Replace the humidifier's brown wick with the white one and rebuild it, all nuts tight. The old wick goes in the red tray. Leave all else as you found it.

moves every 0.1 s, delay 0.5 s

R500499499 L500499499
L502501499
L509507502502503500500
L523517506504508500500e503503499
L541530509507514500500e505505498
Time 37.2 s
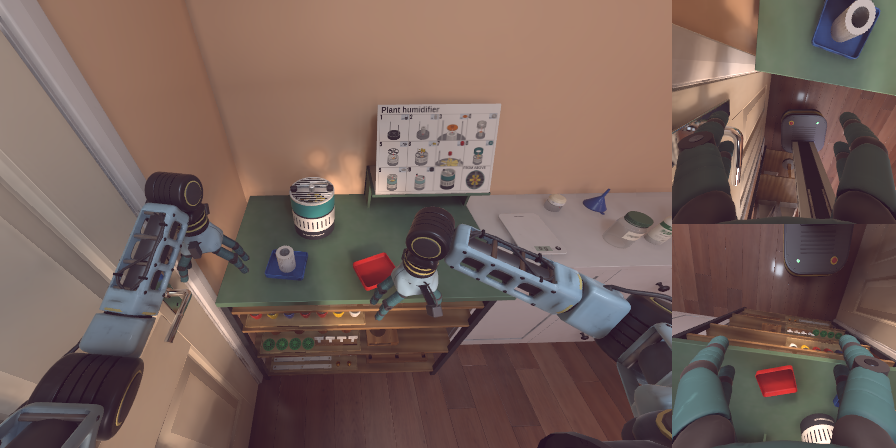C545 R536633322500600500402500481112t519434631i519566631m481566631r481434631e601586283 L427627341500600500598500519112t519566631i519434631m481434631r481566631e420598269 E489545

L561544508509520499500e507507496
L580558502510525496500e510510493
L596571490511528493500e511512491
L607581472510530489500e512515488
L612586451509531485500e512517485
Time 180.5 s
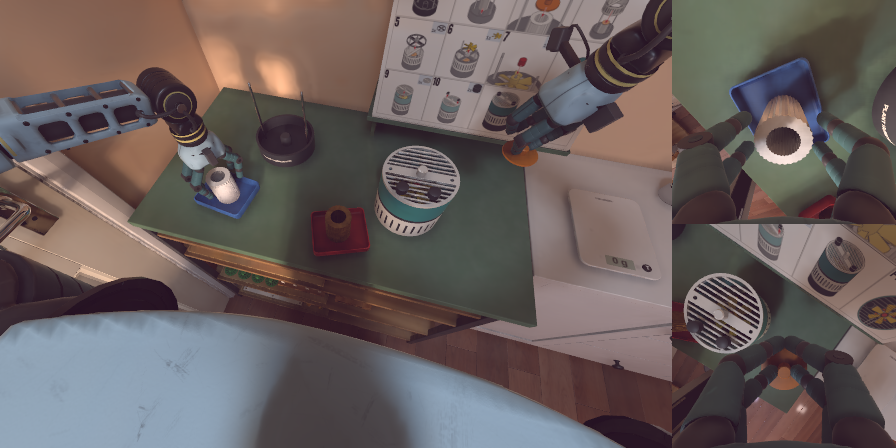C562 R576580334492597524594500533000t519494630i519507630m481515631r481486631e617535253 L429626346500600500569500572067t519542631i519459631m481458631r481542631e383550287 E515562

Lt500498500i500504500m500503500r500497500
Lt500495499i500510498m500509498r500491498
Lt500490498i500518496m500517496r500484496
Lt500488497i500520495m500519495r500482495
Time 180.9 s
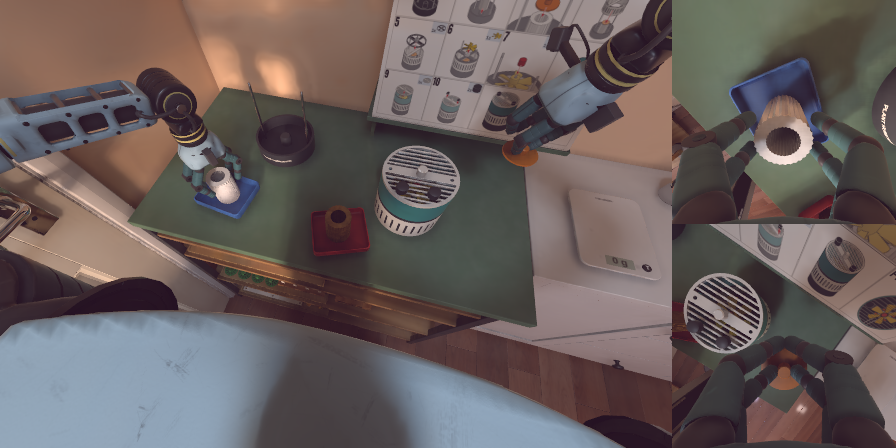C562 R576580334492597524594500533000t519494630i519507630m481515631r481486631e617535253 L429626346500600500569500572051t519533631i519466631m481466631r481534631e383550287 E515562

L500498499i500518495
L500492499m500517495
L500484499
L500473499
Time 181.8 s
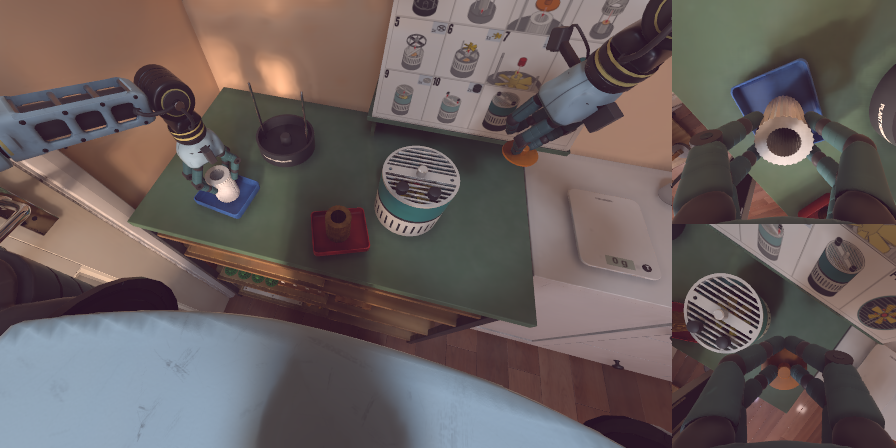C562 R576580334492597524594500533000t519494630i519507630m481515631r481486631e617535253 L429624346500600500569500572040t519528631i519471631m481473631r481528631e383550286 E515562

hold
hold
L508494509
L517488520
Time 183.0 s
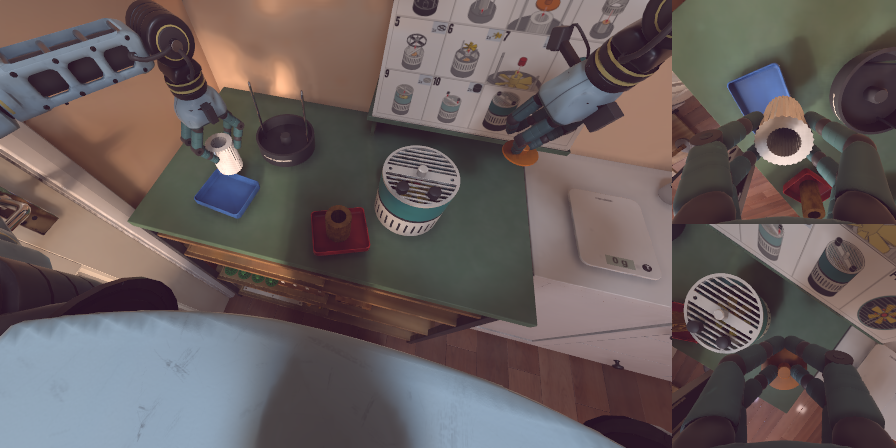C562 R576580334492597524594500533000t519494630i519507630m481515631r481486631e617535253 L436606355500600499569500572040t519528631i519471631m481473631r481528631e389546295 E515562

L533479540
L527482532
L517489519
hold
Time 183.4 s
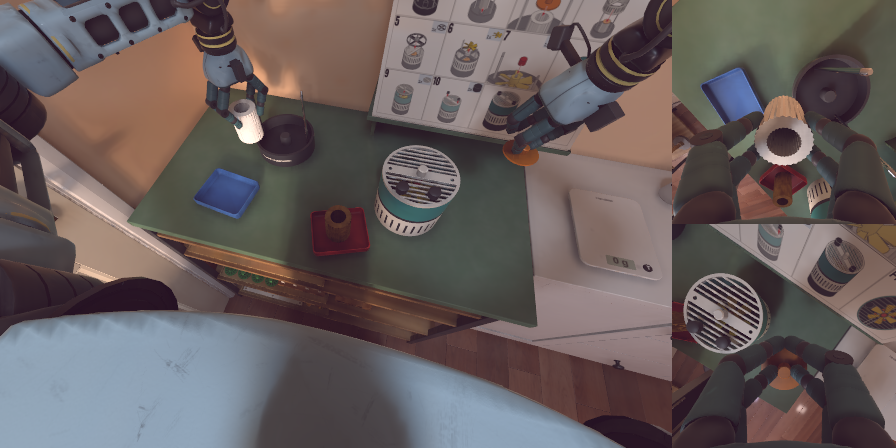C562 R576580334492597524594500533000t519494630i519507630m481515631r481486631e616535253 L449597372500600498569501572040t519528631i519472631m481473631r481528631e405542309 E515562

hold
hold
hold
hold
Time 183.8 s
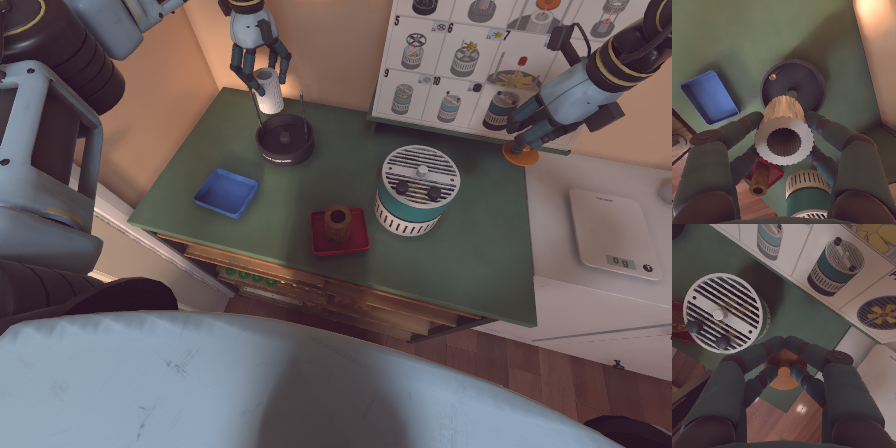C562 R576580333492597524594500533000t519494630i519507630m481515631r481486631e616535253 L460589386500600498569501572040t519528631i519472631m481473631r481528631e426540318 E515562

hold
hold
L499499498
L498499498
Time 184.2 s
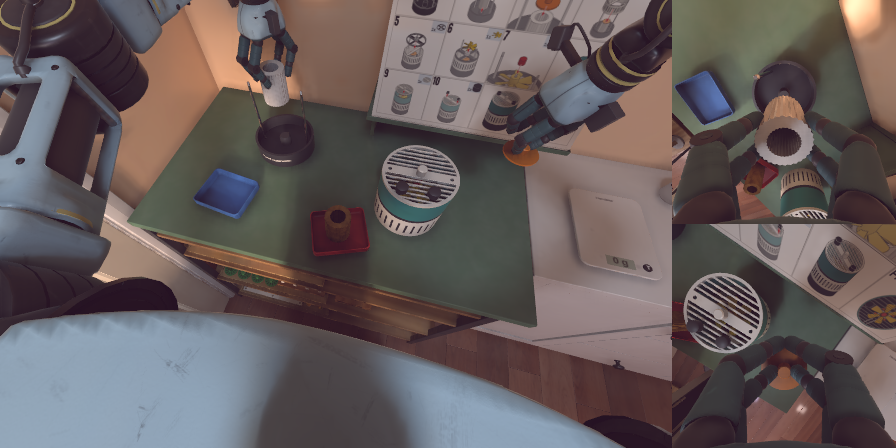C562 R576580333492597524594500533000t519494630i519507630m481515631r481486631e616535253 L463588389500600499569501572040t519528631i519472631m481473631r481528631e431539319 E515562

hold
hold
hold
L500510497
L501520497
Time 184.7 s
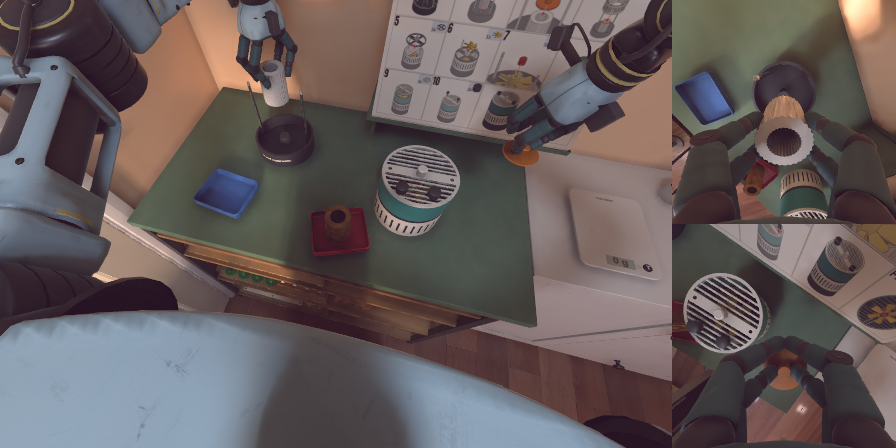C562 R576580333492597524594500533000t519494630i519507630m481515631r481486631e616535253 L462588389499600500569501572040t519528631i519472631m481473631r481528631e431539319 E515562

L501530497
L500532498
L500534498
L500534498
L500534497
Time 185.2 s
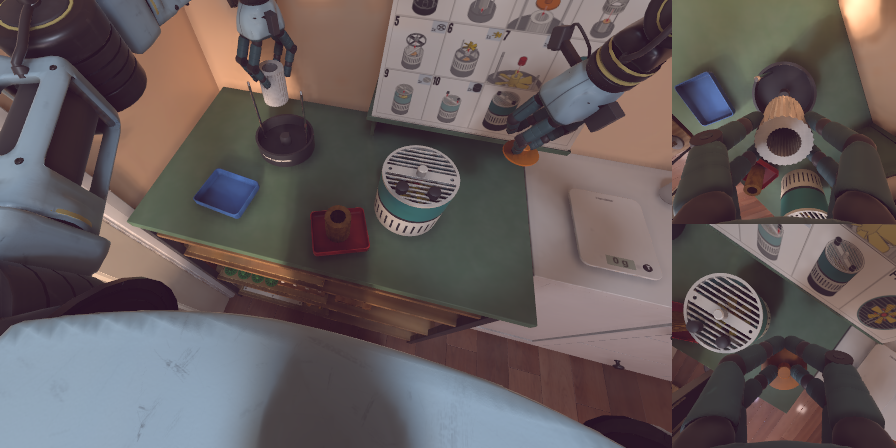C562 R576580333492597524594500533000t519494630i519507630m481515631r481486631e616535253 L462589389499600500569501572040t519528631i519472631m481473631r481528631e430540319 E515562

L500534498
L499533498
L499533498
L499529498
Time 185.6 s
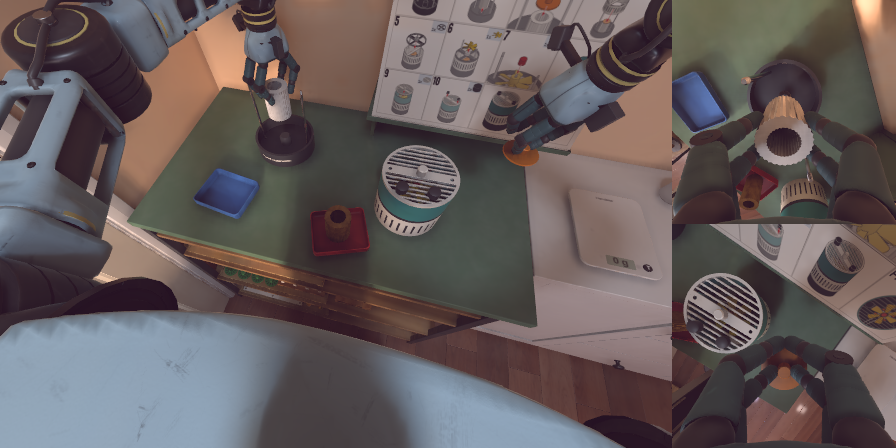C562 R576580333492597524594500533000t519494630i519507630m481515631r481486631e616535253 L463600388499600500569501572040t519528631i519472631m481473631r481528631e429544319 E515562

L500524499
L500518498
L500513498
hold
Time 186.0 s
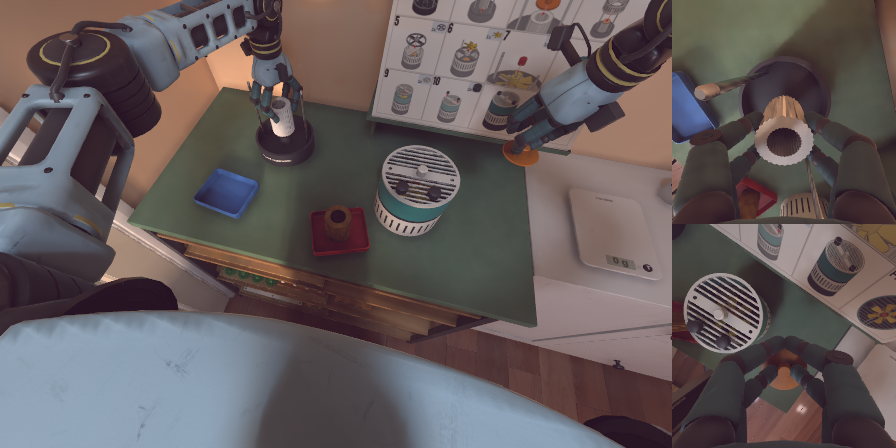C562 R576580333492597524594500533000t519494630i519507630m481515631r481486631e616535253 L463612388499600499569501572040t519528631i519472631m481473631r481528631e430550319 E515562

hold
L500500498
hold
hold
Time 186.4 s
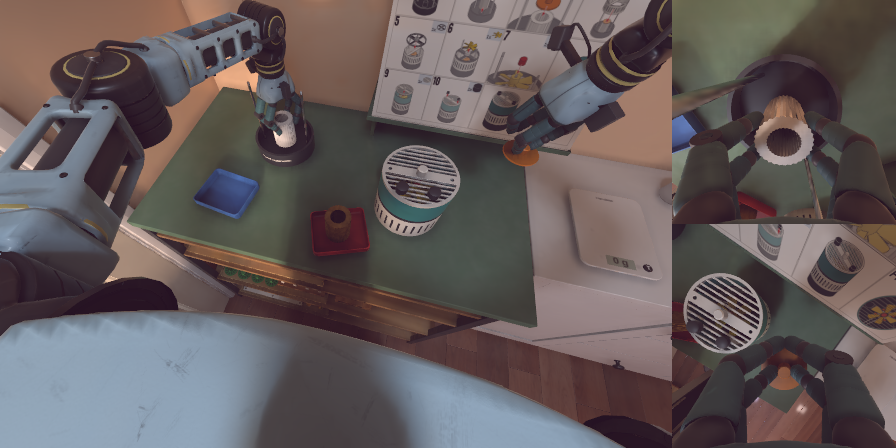C562 R576580333492597524594500533000t519494630i519507630m481515631r481486631e616535253 L463621388499600500569501572040t519528631i519472631m481473631r481528631e431554319 E515562

Lt500494499i500509498m500508498r500491498
Lt500501500i500501500m500501500r500501500
Lt500502500i500498500m500498500r500502500
Lt500504500i500496500m500496500r500504500
Lt500510500i500490500m500489500r500510500
Lt499514500i500487500m500487500r500512500
Lt499509500i500491500m500491500r500509500
Li500496500
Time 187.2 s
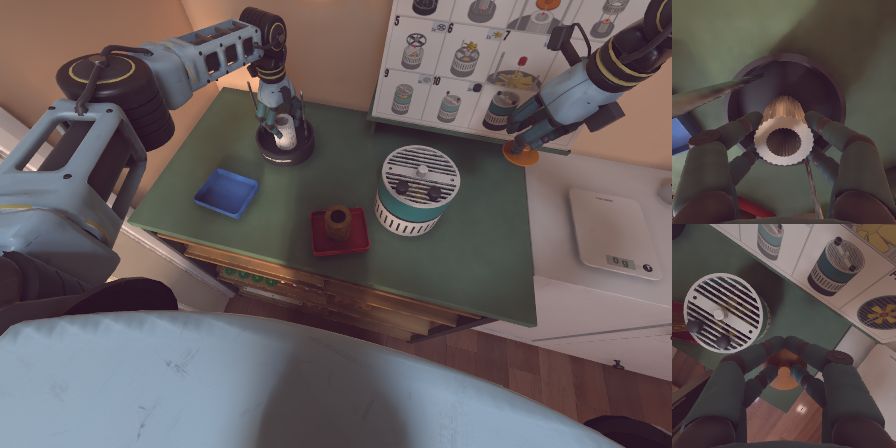C562 R576580334492597524594500533000t519494630i519507630m481515631r481486631e616535253 L463623388499600500569501572042t519529631i519470631m481471631r481529631e431555319 E515562

hold
Lt500499500
hold
hold
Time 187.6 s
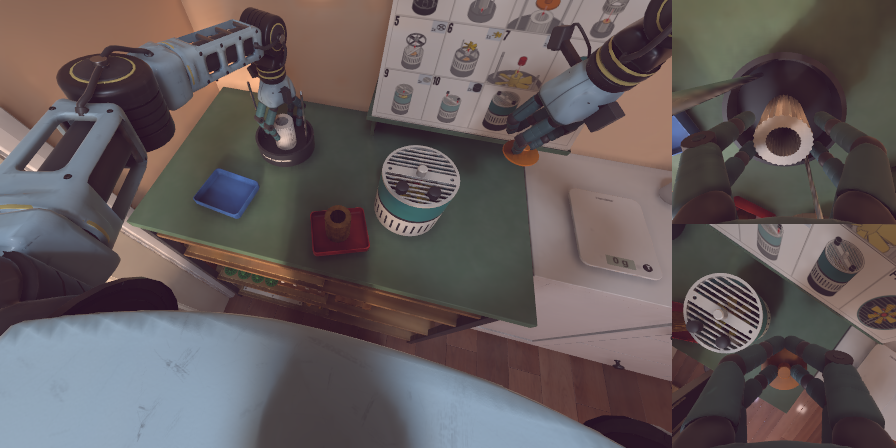C562 R576580334492597524594500533000t519494630i519507630m481515631r481486631e616535253 L463623388499600500569501572064t519541631i519460631m481461631r481539631e431555319 E515562

L499485498
L499471498
L499455499
L500447498
L500442498
L502442497
L509446492500503500500
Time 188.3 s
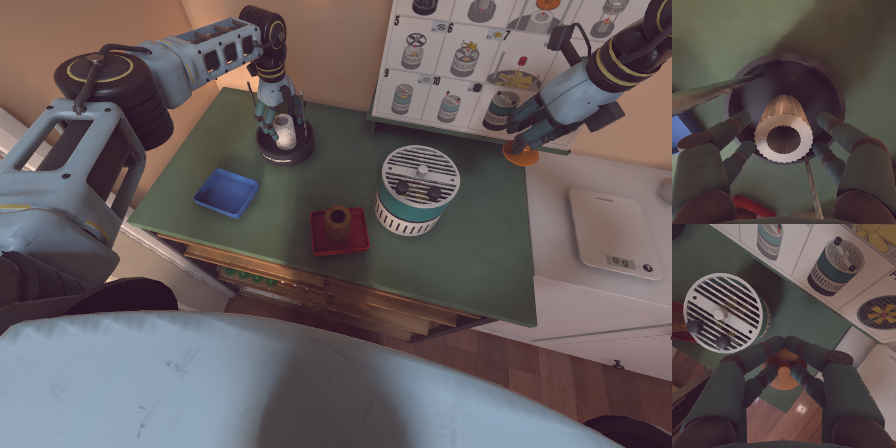C562 R576580333492597524594500533000t519494630i519507630m481515631r481486631e616535253 L462621388499600500569501572067t518541631i519458631m481459631r481541631e431554319 E515562

L519452486500506500500
L533466477499509500500e506481498
L544479470499511500500e509487500
L551489465499513500500
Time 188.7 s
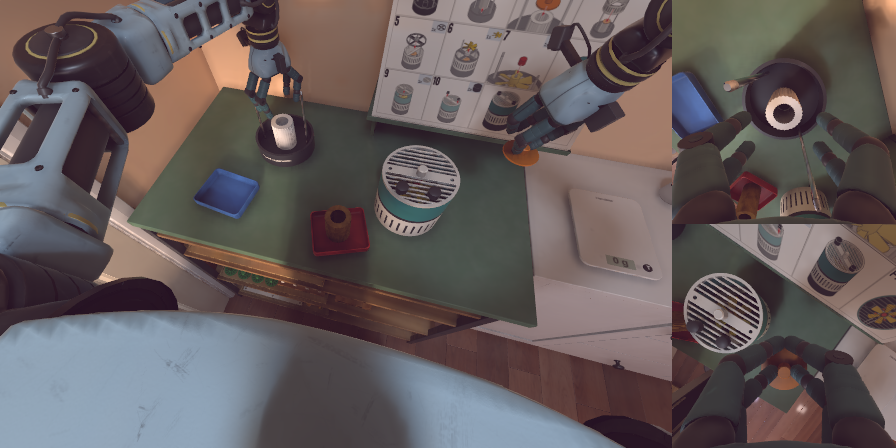C562 R576580333492597524594500533000t519494630i519507630m481515631r481486631e616535253 L463603388500600500569500572067t518541631i519458631m481459631r481541631e428547319 E515562

L553492463499514500500
L553493463499514499500
L553493464500514499500
L553493464500514499500
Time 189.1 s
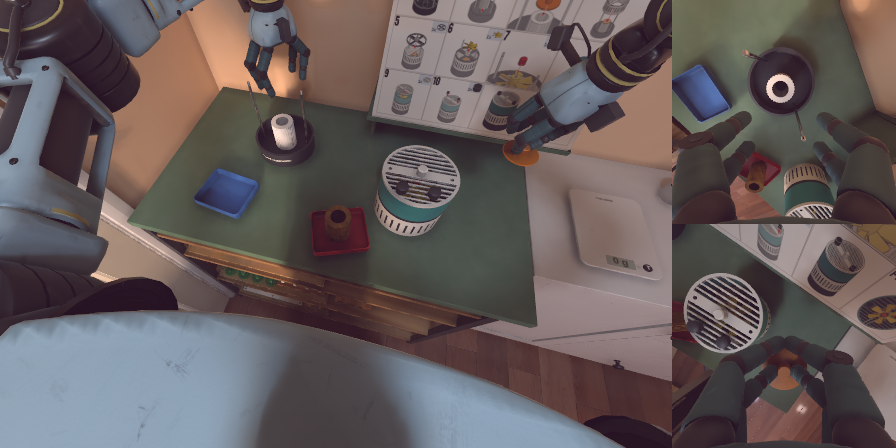C562 R576580334492597524594500533000t519494630i519507630m481515631r481486631e616535253 L470588383500600500574500567067t518541631i519458631m481459631r481541631e429539319 E515562

L553493464500514499500
L553493463499514499500
L553493464499514500500
L552493464500514500500
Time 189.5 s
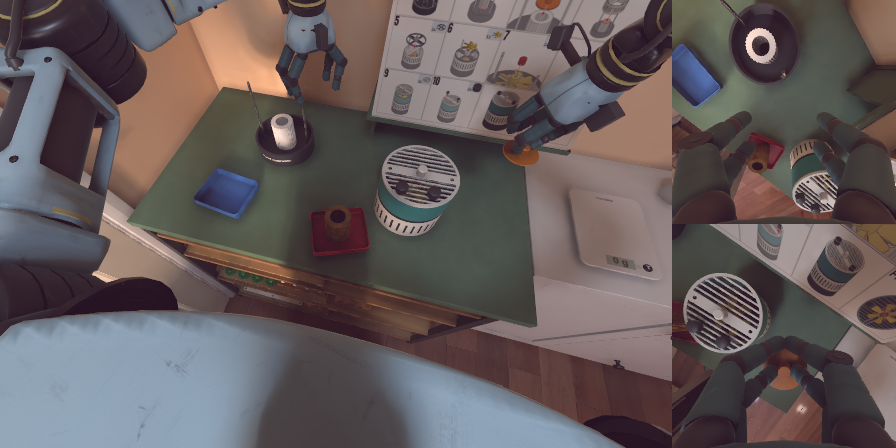C562 R576580334492597524594500533000t519494630i519507630m481515631r481486631e616535253 L488585372499600500584500554067t518541631i519458631m481459631r481541631e432537319 E515562

L551493465500513499500
L545494468500512499500
L536495474500510499500
L522497484
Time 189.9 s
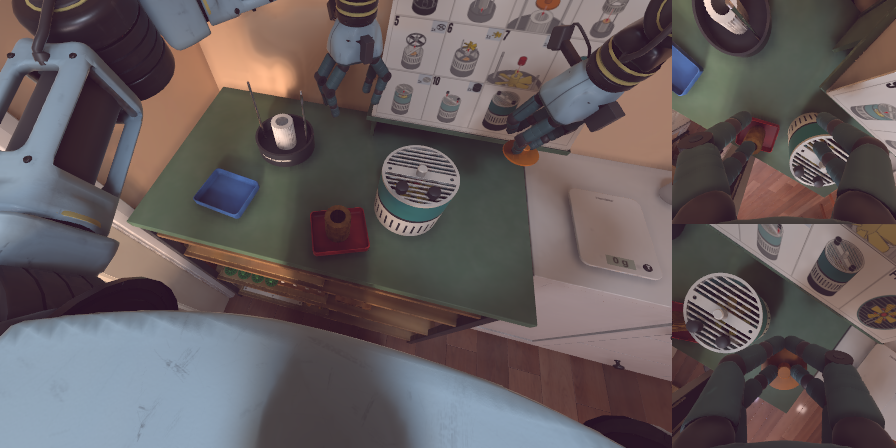C562 R576580334492597524594500533000t519494630i519507630m481515631r481486631e616535253 L507582359500600500592500539067t518541631i519458631m481459631r481541631e440535319 E515562

hold
hold
hold
hold
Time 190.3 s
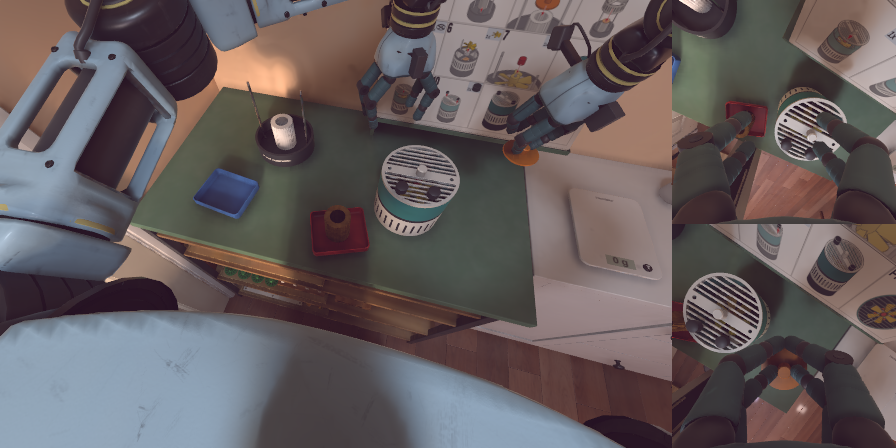C562 R575580334492597524594500533000t519494630i519507630m481515631r481486631e616535253 L525580348500600500597500524067t518541631i519458631m481459631r481541631e453534318 E515562

hold
hold
hold
hold
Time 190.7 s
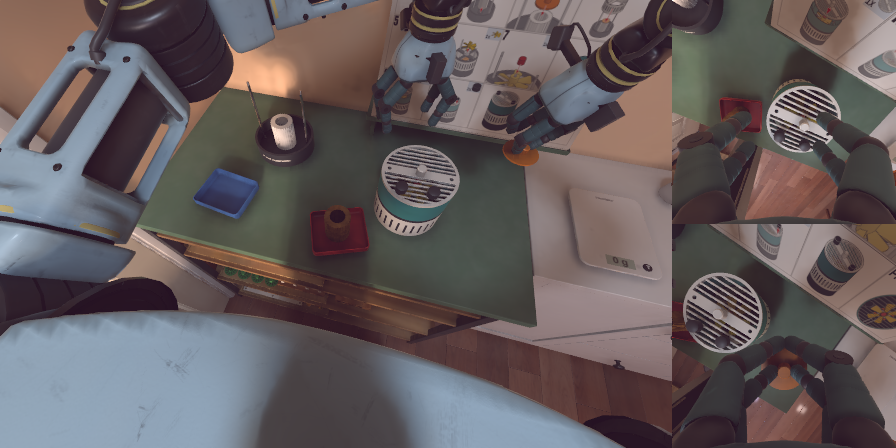C562 R575580334492597524594500533000t519494630i519507630m481515631r481486631e616535253 L529580346500600500598500521067t518541631i519458631m481459631r481541631e458534317 E515562

hold
B500501504
B498503516
B497506533
B495508550
L495499500 B494510561
B493511568
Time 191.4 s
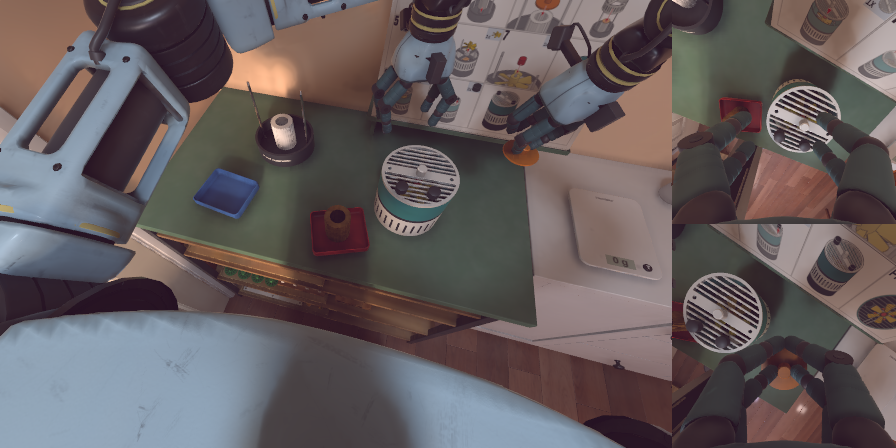C562 R575580334492597524594500533000t519494630i519507630m481515631r481486631e616535253 L529580346500600500598500521067t518541631i519458631m481459631r481541631e458534317 E515562

B493512569
B493511564
B494509554
B496507540
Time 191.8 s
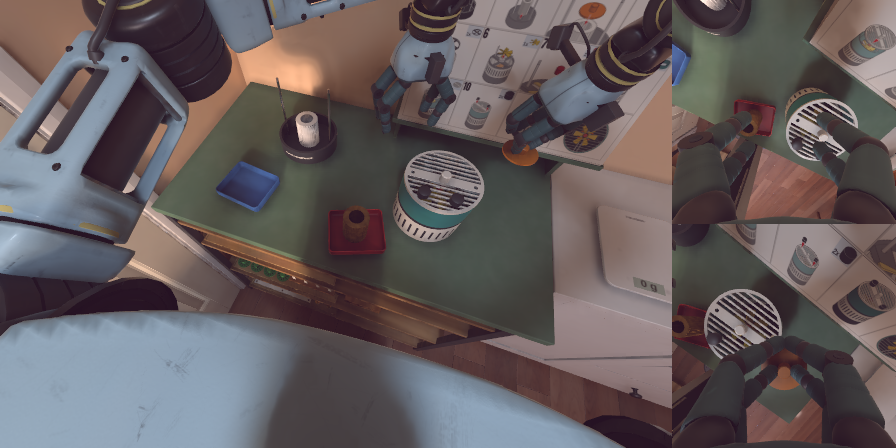C562 R575580334491597524594500533000t519494630i519507630m481515631r481486631e617535250 L528580346500600500598500521067t518541631i519458631m481459631r481541631e459534318 E515562

B498504523
B499502512
B500503517
B499507532
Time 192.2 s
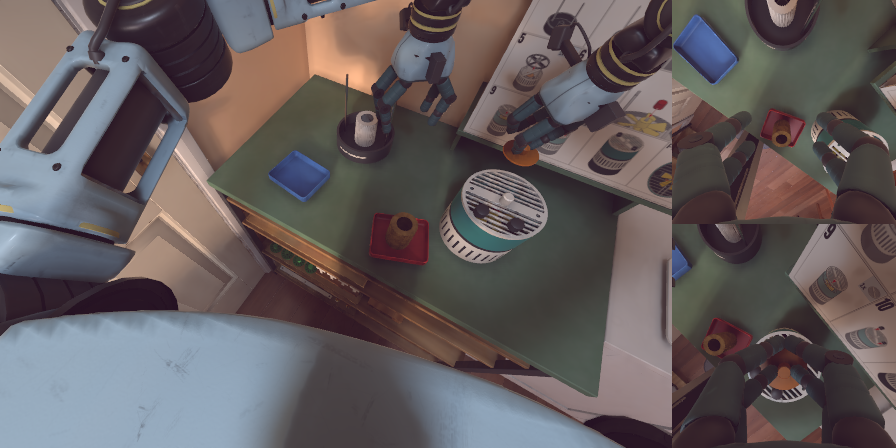C562 R576580333492597524594500533000t519494630i519507630m481515631r481486631e618535250 L529580346500600500598500521067t518541631i519458631m481459631r481541631e460534318 E515562

B498510549
B498512561
B498513568
B497514568
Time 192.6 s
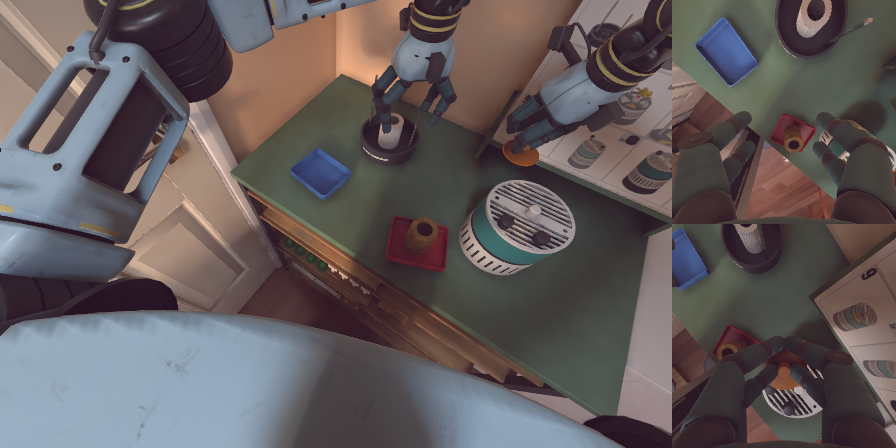C562 R576580334492597524594500533000t519494630i519507630m481515631r481486631e616535252 L529580346500600500598500521067t518541631i519458631m481459631r481541631e458534318 E515562

B497513563
B498510553
B499507539
B499504521
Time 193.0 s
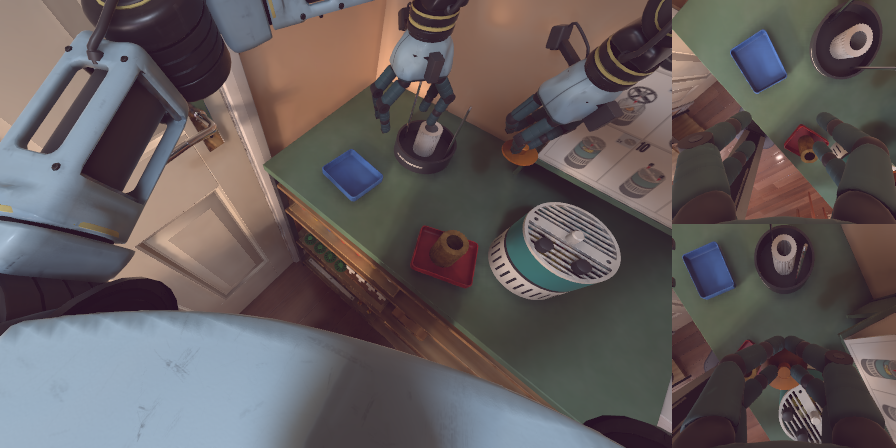C562 R575580334492597524594500533000t519494630i519507630m481515631r481486631e617535250 L528580346500600500598500521067t518541631i519458631m481459631r481541631e460534318 E515562

hold
hold
hold
hold
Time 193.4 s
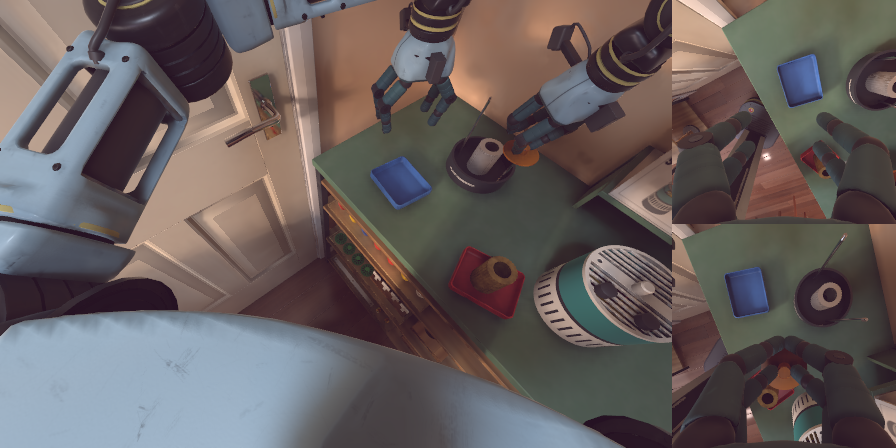C562 R576580333492597524594500533000t519494630i519507630m481515631r481486631e618535251 L529580346500600500598499521067t518541631i519458631m481459631r481541631e460534318 E515562

hold
hold
hold
hold
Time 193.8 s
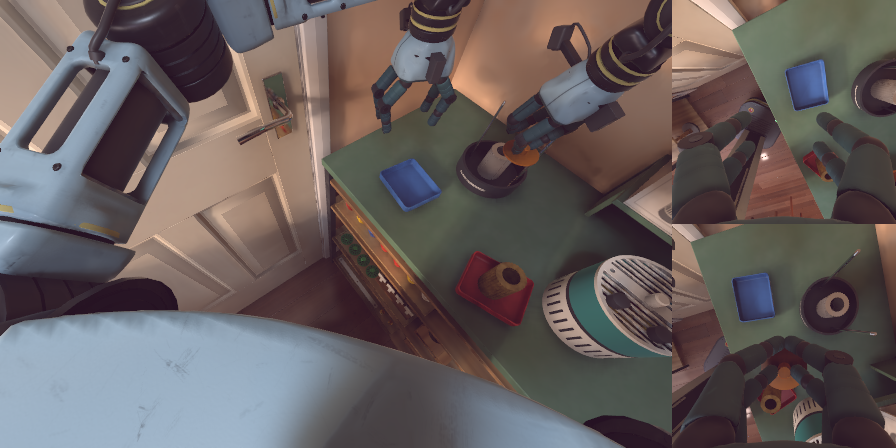C562 R575580334492597524594500533000t519494630i519507630m481515631r481486631e616535253 L529580346500600500598500521067t518541631i519458631m481459631r481541631e457534317 E515562

E497499
E479489
E449473
E415455
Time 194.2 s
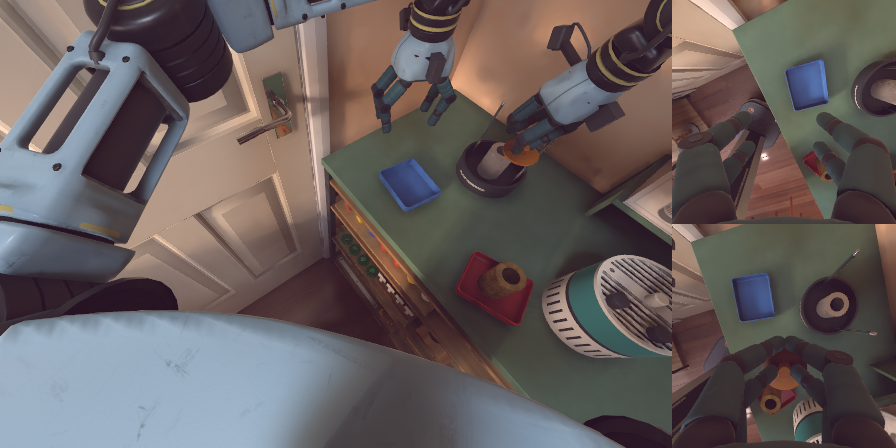C562 R576580334492597524594500533000t519494630i519507630m481515631r481486631e616535253 L529580346500600500598500521067t518541631i519458631m481459631r481541631e458534317 E515562

E391443
E384439
E396445
E426461
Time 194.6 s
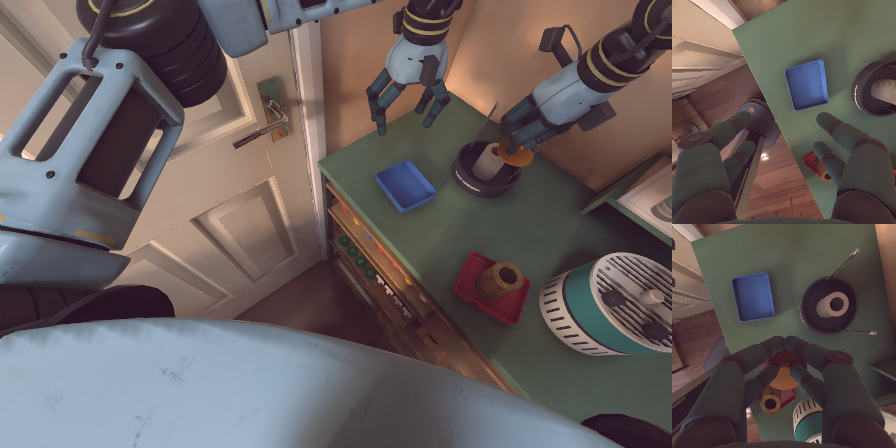C561 R572580336491597524593500536000t519494630i519507630m481515631r481486631e615535257 L524580347500600500597500525067t518541631i519458631m481459631r481541631e454534315 E513561

hold
hold
hold
hold
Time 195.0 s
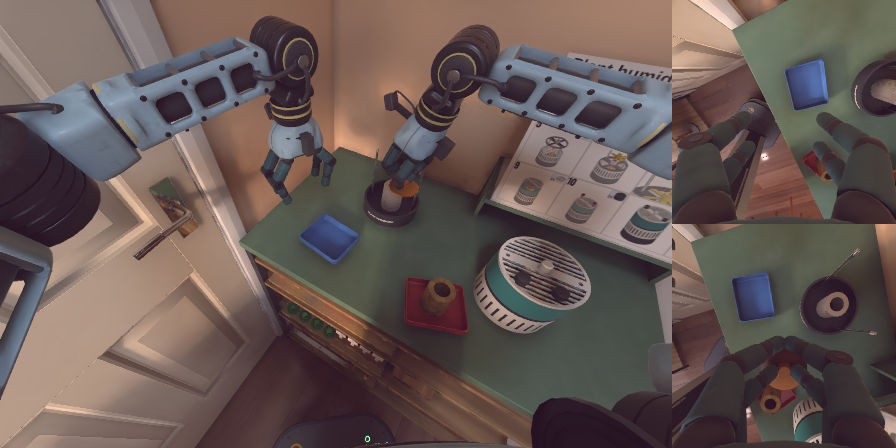C548 R522585354482597518569500572000t519494630i519507630m481515631r481486631e594539300 L474585343500600500578500563067t518541631i519458631m481459631r481541631e424538286 E488548

hold
hold
R499499500
R499500510500501500500
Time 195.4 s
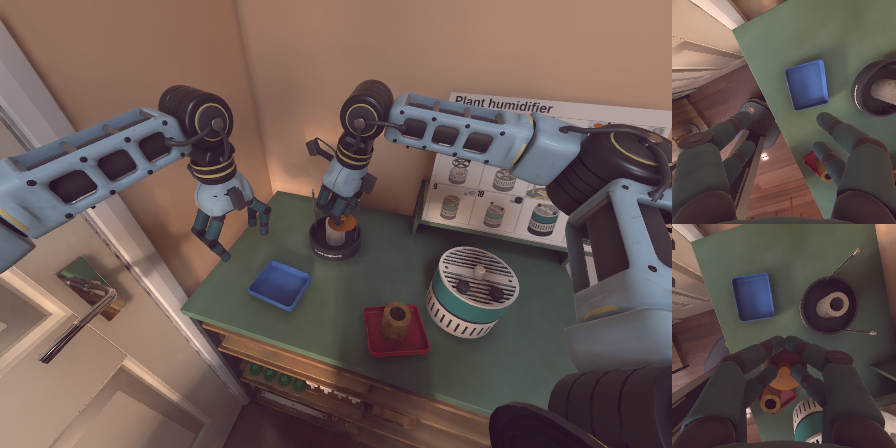C542 R497587355478597514554500584000t519494630i519507630m481515631r481486631e579542316 L453587335500600500564500577067t518541631i519458631m481459631r481541631e414541269 E477542

R498501522500502500500
R496503537500503500500
R495504547501504500500
R495504553501504500500
R496504555501504500500
R496503555501504500500
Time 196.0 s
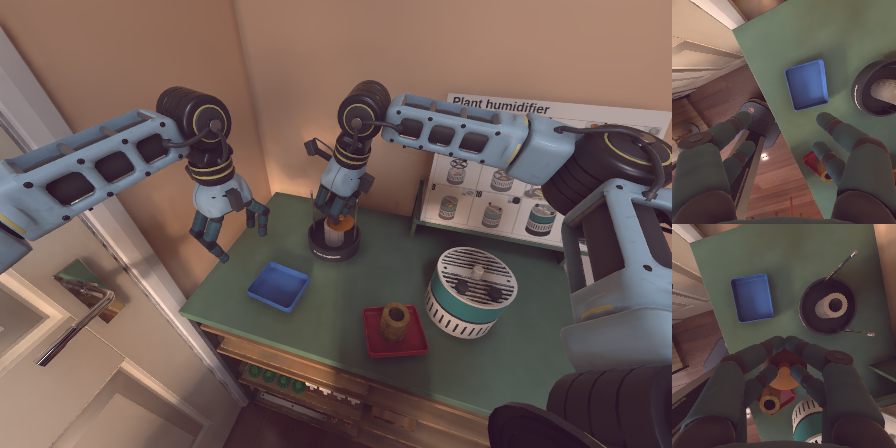C542 R497587357479597514554500584000t519494630i519507630m481515631r481486631e578542317 L452587335500600500564500577067t518541631i519458631m481459631r481541631e414541269 E477542

R496503553502504500500
R496502546502504500500
R496502537502504500500
R498501522
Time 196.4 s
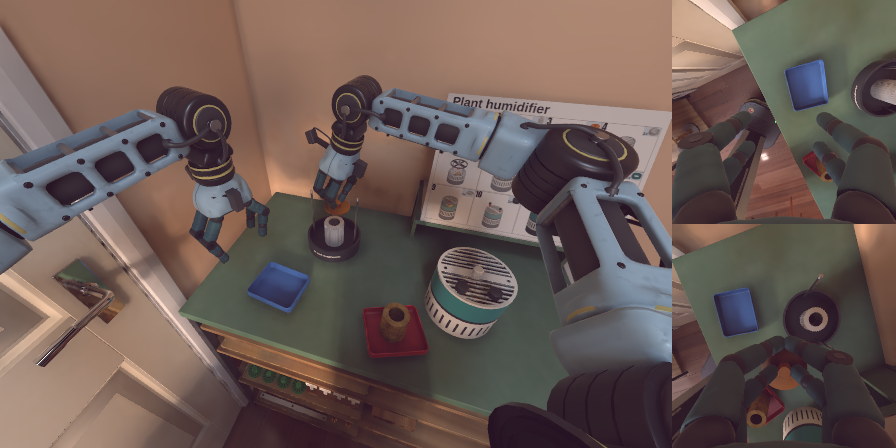C542 R495589373479597514558501582000t519494630i519507630m481515631r481486631e570543320 L452587335500600500564500577067t518541631i519458631m481459631r481541631e414541269 E477542

R499500509
hold
hold
hold
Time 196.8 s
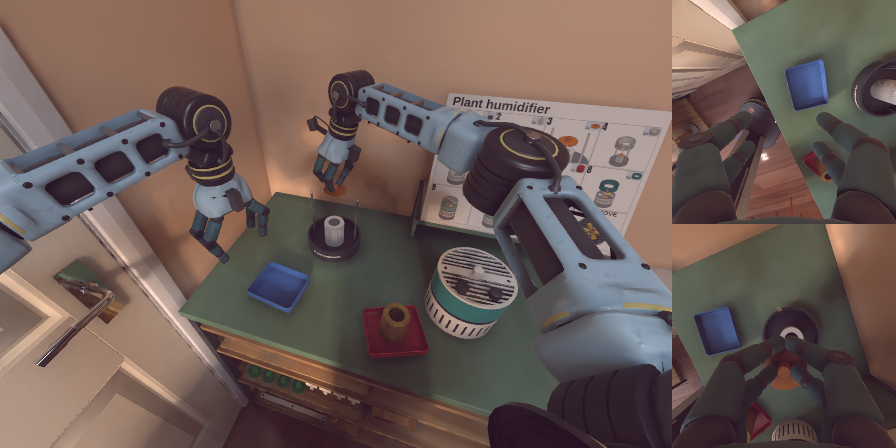C542 R494590391480597514561501579000t519494630i519507630m481515631r481486631e554544322 L452587335500600500564500577067t518541631i519458631m481459631r481541631e414541269 E477542

hold
hold
R500510498
R500521498
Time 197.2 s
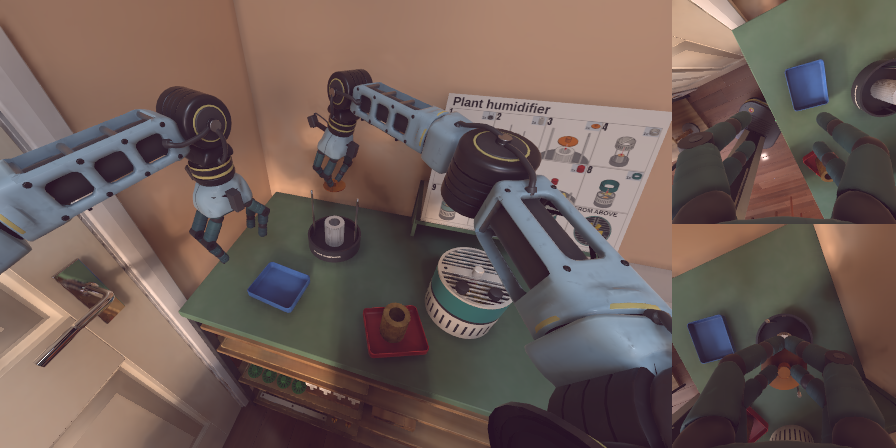C542 R493590395480597515563501578000t519494630i519507630m481515631r481486631e547545323 L452587335500600500564500577067t518541631i519458631m481459631r481541631e414541269 E477542

R500532498
R500535498
R500536497
R500536497
R500535497
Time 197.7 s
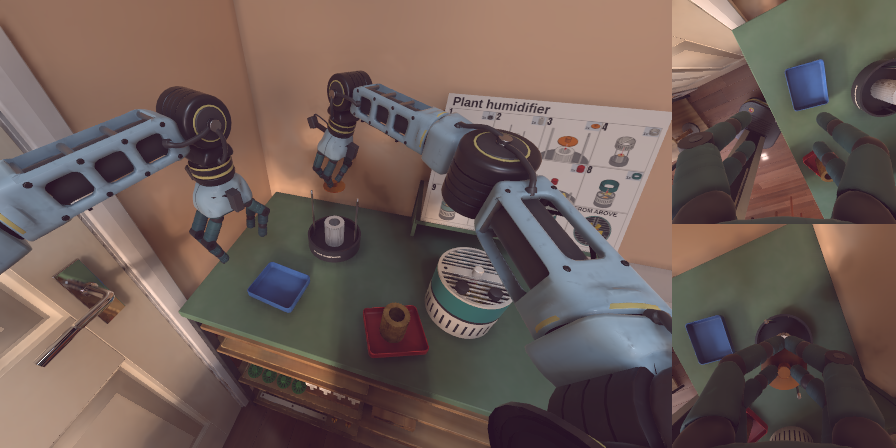C542 R493592396480597516563500578000t519494630i519507630m481515631r481486631e547545323 L452587335500600500564500577067t518541631i519458631m481459631r481541631e414541269 E477542

R500534498
R500532498
R500527498
R500520498
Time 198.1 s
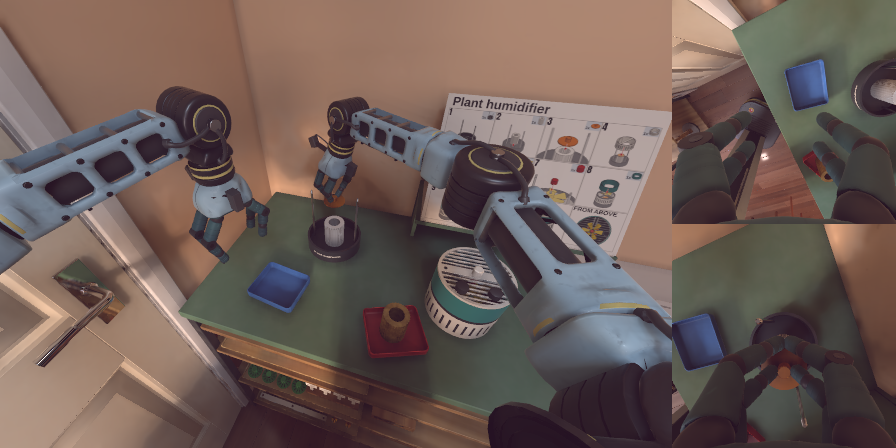C542 R493604395480597516563500578000t519494630i519507630m481515631r481486631e548550323 L452587335500600500564500577067t518541631i519458631m481459631r481541631e414541269 E477542

R500514497
R500507498
hold
R500500498
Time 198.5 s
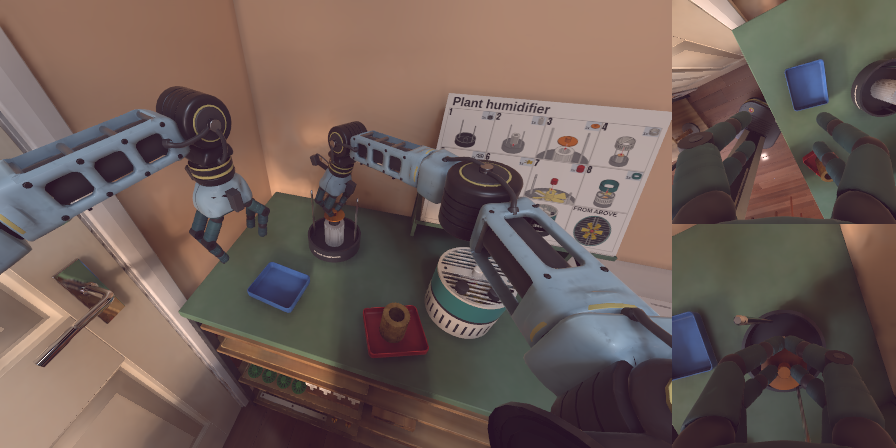C542 R493617395480597516563500578000t519494630i519507630m481515631r481486631e548556323 L452587335500600500564500577067t518541631i519458631m481459631r481541631e414541269 E477542

hold
hold
Rt500501500i500498499m500497499r500503499
Rt500494500i500504500m500501499r500499499
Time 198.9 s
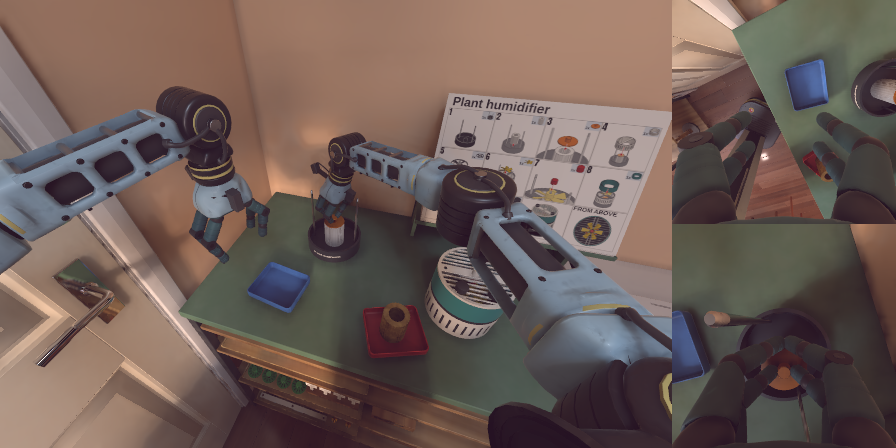C542 R493621395480597516563500578000t519494630i519507630m481514631r481486631e547559323 L452587335500600500564500577067t518541631i519458631m481459631r481541631e414541269 E477542

Rt500487501i500512501m500506500r500494500
Rt500485500i500514500m500507500r500493500
Ri500511501m500508501r500492501
Rt500495500i500506500m500507501r500493501
hold
Rr500496500
